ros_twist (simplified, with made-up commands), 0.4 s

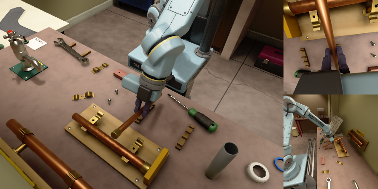R 505 215 86, 35 1 -94, 8 -100 2, 14. Camera 783 394 530, -55 -37 -75, -59 81 3

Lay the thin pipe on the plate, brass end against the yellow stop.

twist: {linear: {x: 0.030, y: -0.021, z: -0.001}, angular: {x: -0.25, y: -0.03, z: 0.65}}
gripper: {position: 0.007}
